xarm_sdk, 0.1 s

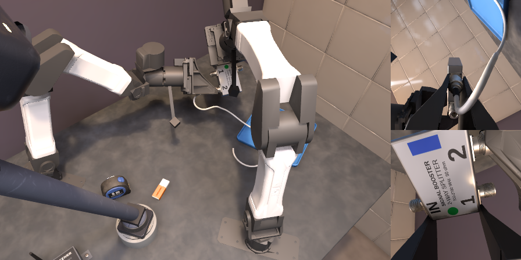R 467 -103 198, 60 32 -73, -49 87 -2, 59. L 390 -90 151, 39 -91 -10, 63 35 -70, 19. Camera -240 -221 783, 60 17 -78, 28 -96 0
right.set_servo_cartesian([466.6, -103.1, 198.4, -178.3, 42.8, -149.4])
right.set_gripper_position(674)
left.set_servo_cartesian([390.0, -90.5, 150.8, -98.4, 45.0, -162.9])
left.set_gripper_position(214)

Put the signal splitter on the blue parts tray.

right.set_servo_cartesian([466.6, -103.1, 198.4, -178.1, 42.8, -149.2])
right.set_gripper_position(560)
left.set_servo_cartesian([390.7, -90.4, 150.2, -106.3, 60.7, -168.4])
left.set_gripper_position(100)
